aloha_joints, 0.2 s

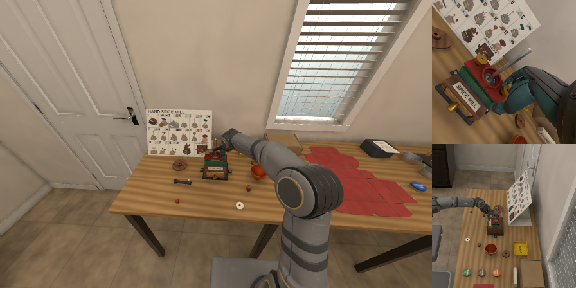R joints 6 24 30 92 -33 33 32, 568 165 150, 0 0 -100, 99 15 0, 28, tips 13 11 104, 14 67 105, 5 36 63. Torso joints 538. Base. Camera 25 166 662, 78 5 -63, 6 -100 0
[0.100, 0.425, 0.528, 1.599, -0.581, 0.583, 0.561, 0.34, 0.013, 0.011, 0.104, 0.014, 0.067, 0.105, 0.005, 0.036, 0.063, 0.538, 0.000, 0.000, 0.000]

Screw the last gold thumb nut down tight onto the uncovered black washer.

[0.134, 0.433, 0.530, 1.591, -0.565, 0.578, 0.522, 0.38, 0.013, 0.011, 0.104, 0.012, 0.073, 0.105, 0.005, 0.036, 0.062, 0.538, 0.000, 0.000, 0.000]
